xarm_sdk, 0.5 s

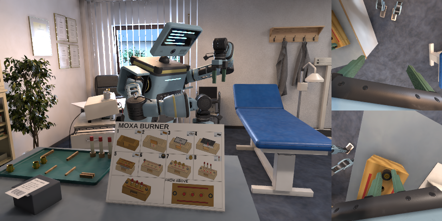R 523 -290 99, 0 0 -100, 90 -43 0, 25. L 428 60 373, 0 0 -100, 0 100 0, 110. Base. Camera 1073 -1267 512, -61 77 -21, 79 62 -1
right.set_servo_cartesian([522.8, -290.1, 98.7, 179.7, 0.1, 64.3])
right.set_gripper_position(190)
left.set_servo_cartesian([428.1, 60.3, 373.3, -179.9, 0.0, -180.0])
left.set_gripper_position(850)
base.move(0.0, 0.0, 0.0)

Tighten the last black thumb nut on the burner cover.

right.set_servo_cartesian([522.0, -290.0, 98.7, 179.9, -0.1, 5.6])
right.set_gripper_position(95)
left.set_servo_cartesian([428.0, 60.3, 373.4, -179.9, 0.0, -180.0])
